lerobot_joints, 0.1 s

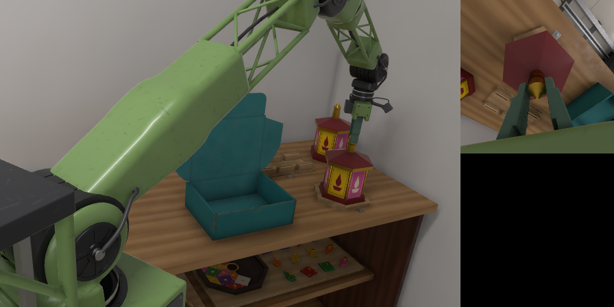R joints 8 58 66 0 56 58, 1063 -149 200, 0 1 -100, -92 -39 0, 26. Torso joints 767. Base. Camera -297 -432 681, 82 43 -39, 50 -86 9
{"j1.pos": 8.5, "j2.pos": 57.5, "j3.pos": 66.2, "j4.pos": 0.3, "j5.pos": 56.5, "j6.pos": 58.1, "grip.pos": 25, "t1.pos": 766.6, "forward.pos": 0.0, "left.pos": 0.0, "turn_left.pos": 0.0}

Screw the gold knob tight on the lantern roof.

{"j1.pos": 8.5, "j2.pos": 57.4, "j3.pos": 66.3, "j4.pos": 0.4, "j5.pos": 56.3, "j6.pos": 78.5, "grip.pos": 19, "t1.pos": 766.5, "forward.pos": 0.1, "left.pos": 0.0, "turn_left.pos": 0.0}
